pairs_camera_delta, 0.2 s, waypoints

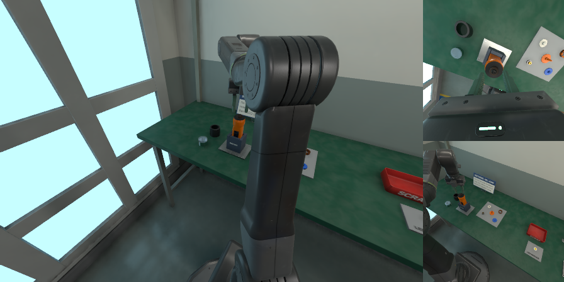R 120 -134 669, -1 80 60, 100 4 -4, 42. Base. Camera 512, 0 -80 -60

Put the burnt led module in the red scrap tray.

position x=+1 y=+3 z=+3 rotation rx=-0.2 ry=+0.5 rz=+0.0
